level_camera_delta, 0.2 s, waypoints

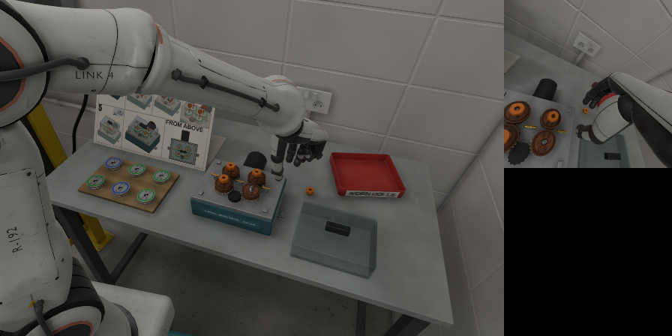R 114 547 594, -1 100 0, 57 0 82, 54, tips 22 28 177, 34 104 178, 9 104 178, -14 57 93, -30 55 84. Base. Camera 699, 3 68 73, 100 -4 0

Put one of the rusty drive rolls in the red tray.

R491500497499515499499t500500500i500500500m500500500r500500500l500500500 B500500500
